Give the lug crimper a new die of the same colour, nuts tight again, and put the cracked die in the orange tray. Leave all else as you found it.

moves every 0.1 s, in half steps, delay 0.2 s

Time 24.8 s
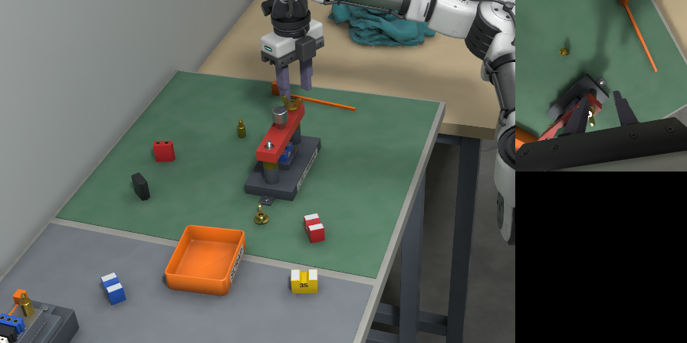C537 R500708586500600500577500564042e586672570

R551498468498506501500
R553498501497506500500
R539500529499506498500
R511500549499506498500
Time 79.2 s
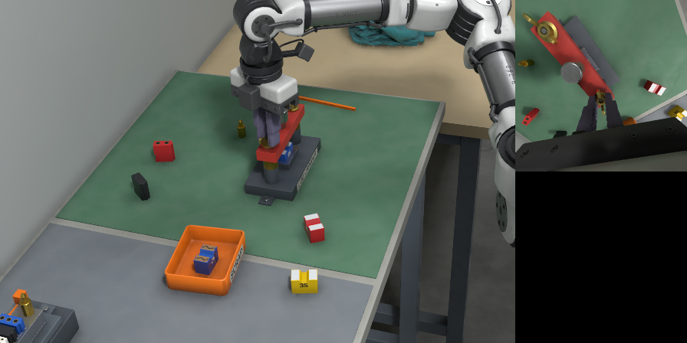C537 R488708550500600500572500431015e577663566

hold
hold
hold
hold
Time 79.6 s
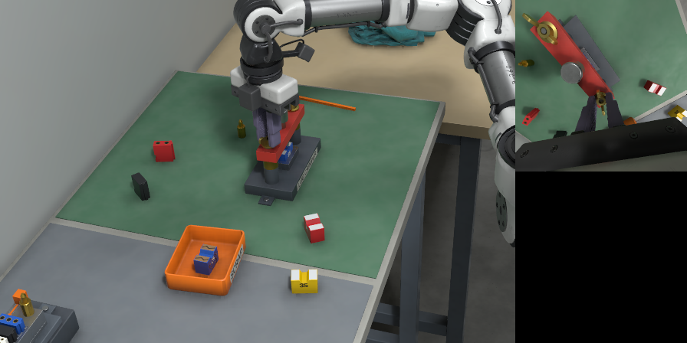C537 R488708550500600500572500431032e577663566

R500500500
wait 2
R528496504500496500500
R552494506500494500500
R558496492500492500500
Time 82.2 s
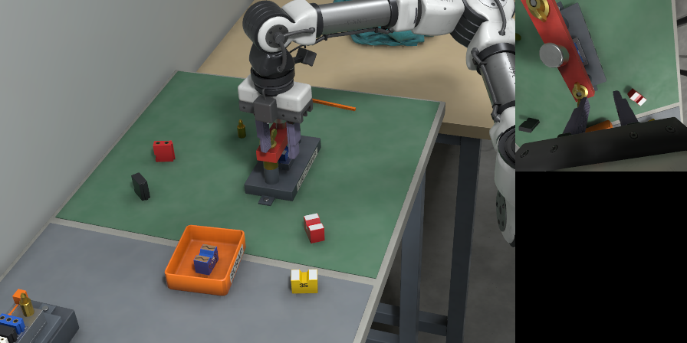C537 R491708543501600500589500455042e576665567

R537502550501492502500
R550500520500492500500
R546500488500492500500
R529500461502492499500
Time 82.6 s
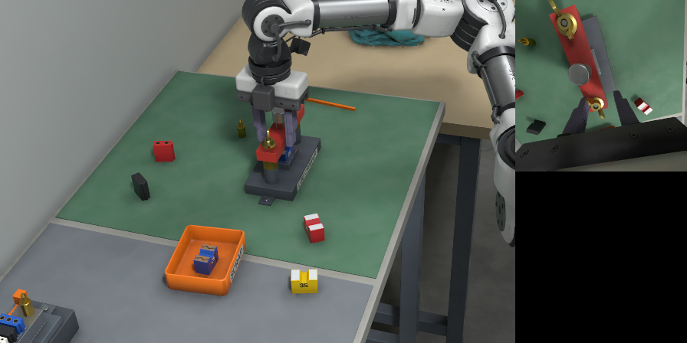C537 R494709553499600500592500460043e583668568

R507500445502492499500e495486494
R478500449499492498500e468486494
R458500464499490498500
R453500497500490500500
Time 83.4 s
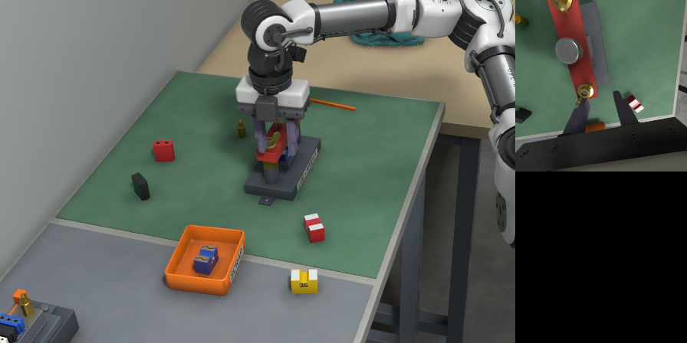C537 R490709546500600500596500471042e577667567

R547500530501492502500
R548500497500492500500
R536500468502492499500
R513500450500492500500
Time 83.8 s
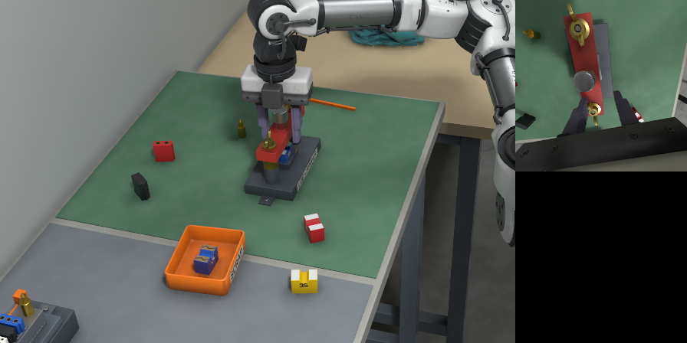C537 R496709554499600500597501477044e585669569

R487500445500492500500
R466500461499492498500
R454500485499490498500
R458500521500490500500
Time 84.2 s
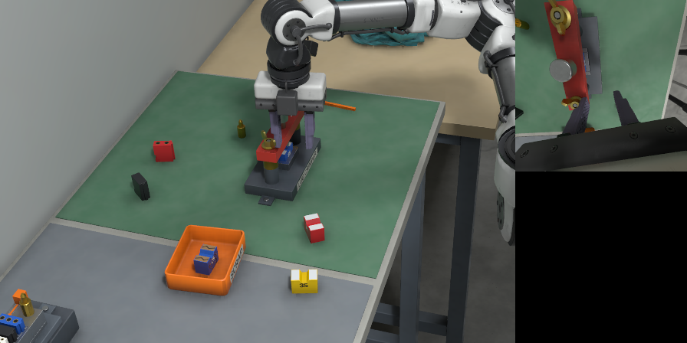C537 R497709545499600501598501482043e582668568

R468502544498490501500
R493502558498492501500
R513502555500494500500
R501502519
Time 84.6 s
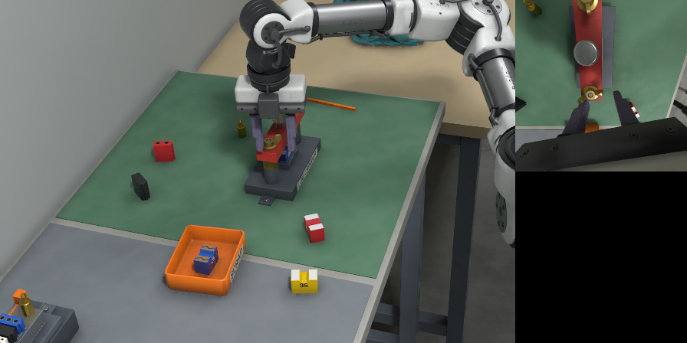C537 R490709549500600500599500489043e577670568

R477502479
R473502470
hold
hold
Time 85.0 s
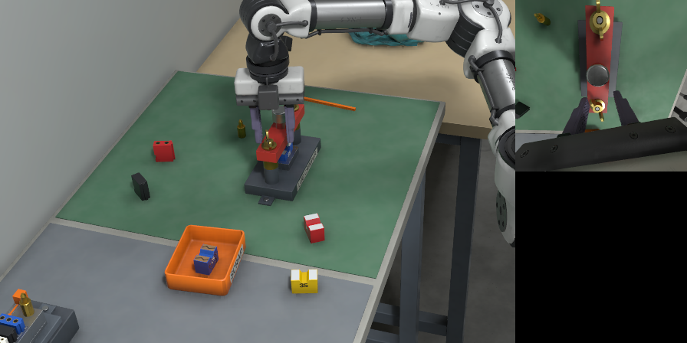C537 R489709551500600500600500491043e575670568

hold
R499500498500500500460
R500500500500500500460
R500500500500500500460
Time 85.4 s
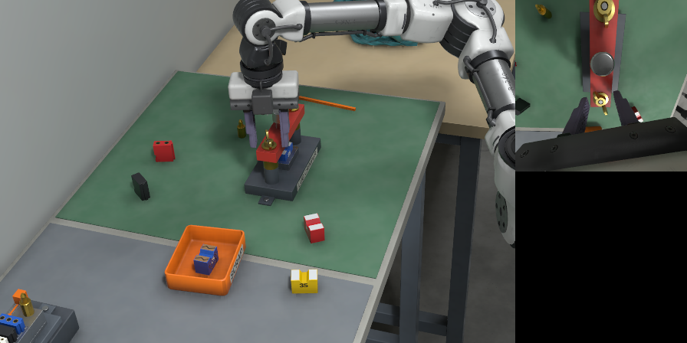C537 R488709550500600500600500490043e575670568

hold
R500500500500500500462
hold
hold
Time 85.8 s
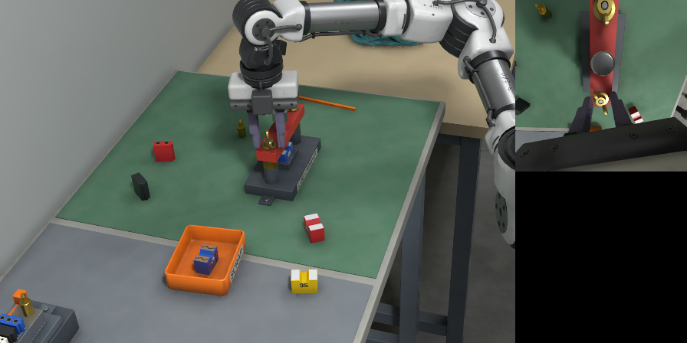C537 R488709550500600500600500491023e575670568

hold
R500500500500506500500
R500500500500546500500
R500500500500590500500
R500500500500614500500
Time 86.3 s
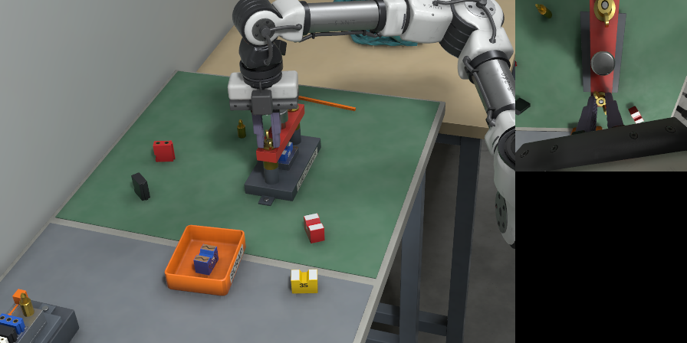C537 R488709550500600500599500487016e575669568

R501500502502612499500e505482494
R500500500500574500500
R500500500500534500500e500506503
hold
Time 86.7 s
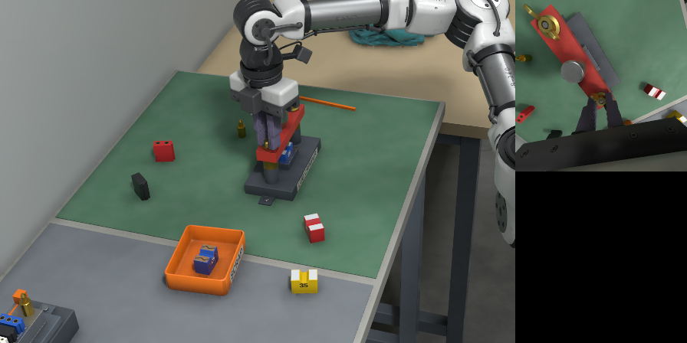C537 R488709550500600500566500425016e576665567

hold
R500500500500506500518
hold
hold
hold
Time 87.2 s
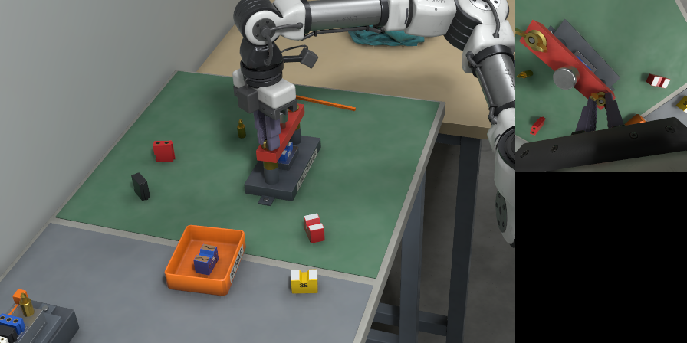C537 R488709550499600500562500421016e576666567

hold
hold
R500496500
R500474500
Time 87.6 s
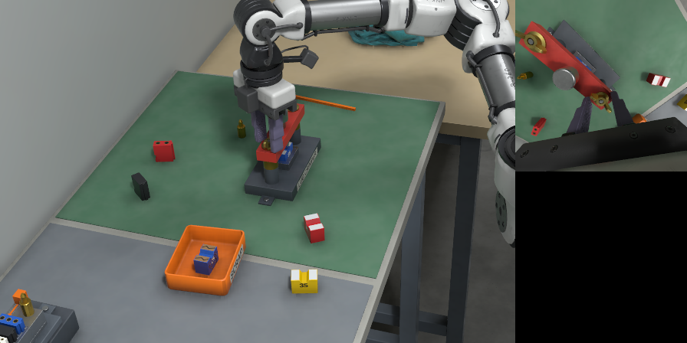C537 R488709550500600500560500420034e576666567

R503450500500500500536
R510428497
R520420493
R533418488
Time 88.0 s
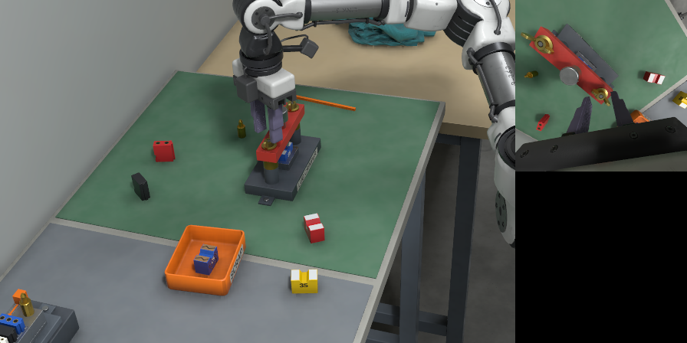C537 R489701550500600500560500420034e577662565

R544426482
R547438483
R538450484
R523470491
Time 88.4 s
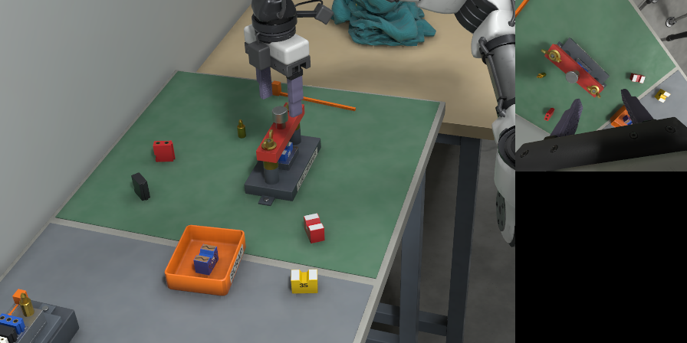C537 R497686547499600500560500420070e582655562

hold
hold
hold
hold
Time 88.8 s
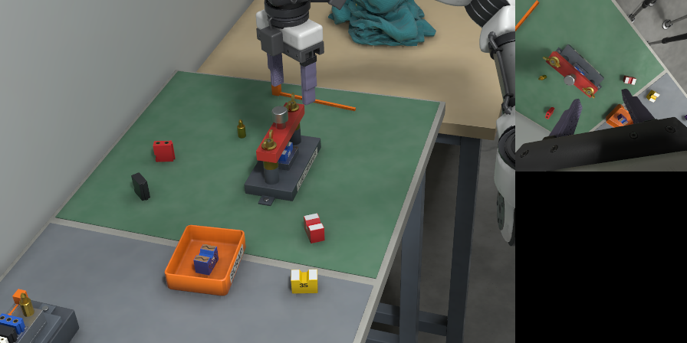C537 R500682546499600500560500420070e584654561

hold
hold
hold
hold
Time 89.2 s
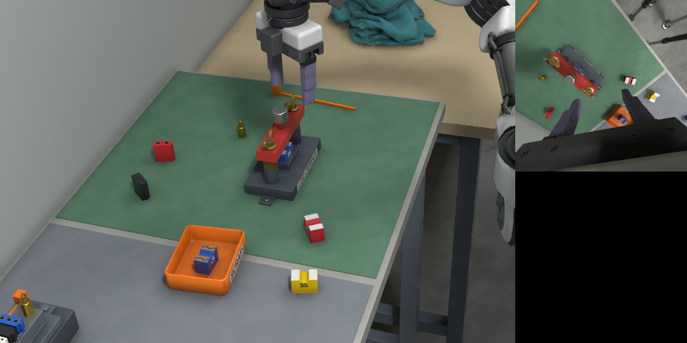C537 R500682546500600500560500420070e584654561

hold
hold
hold
hold
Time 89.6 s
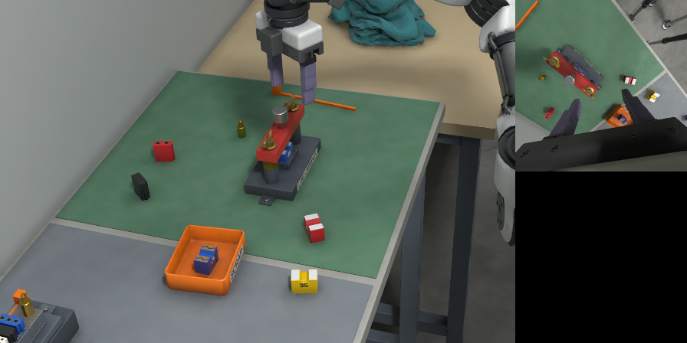C537 R500682546500600500560500420070e584654561

done
